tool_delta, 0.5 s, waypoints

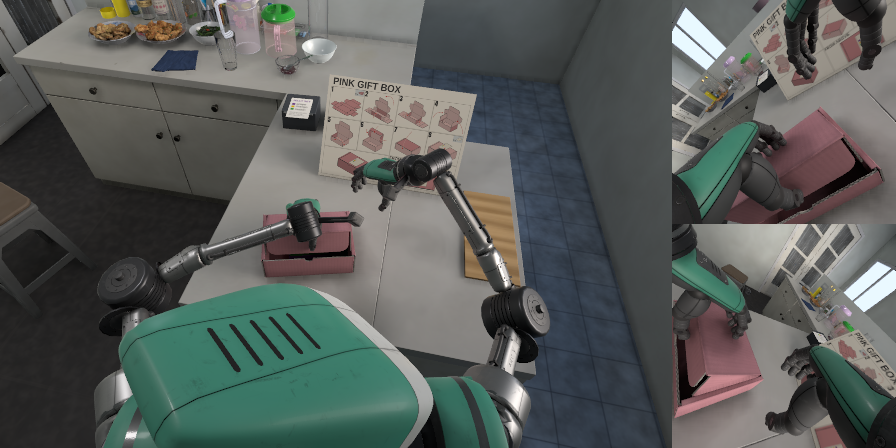R 98 706 683, -10 99 11, -72 -15 68, 65, tips 15 7 124, 21 87 125, 4 87 125, -12 87 121, -27 90 109. L -42 756 612, -2 99 10, 8 10 -99, 69, tips 15 -5 125, 21 -89 126, 4 -90 125, -13 -86 122, -27 -84 111. Base. Camera 1672, 2 76 64, 100 -2 0

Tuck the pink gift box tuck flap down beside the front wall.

R499501500t500500500i500500500m500500500r500500500l500500500 L500527518492500500492t501492500i500503500m500502500r500500500l499496498 B500500500
